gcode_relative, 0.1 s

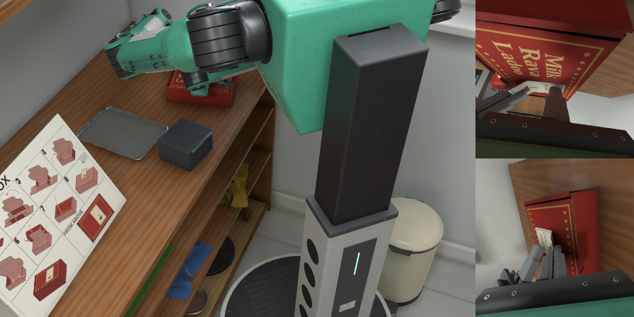R 565 130 900, 67 -37 -64, -56 32 -77, 0. L 627 112 899, -40 -58 -71, 83 -56 0, 0. Base. Camera -883 567 1999, 68 -25 -69, -35 -94 -1

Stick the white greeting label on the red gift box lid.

T1 G91 G1 X0.0 Y0.0 Z0.0 A0.0 B0.0 C0.0 S0.4
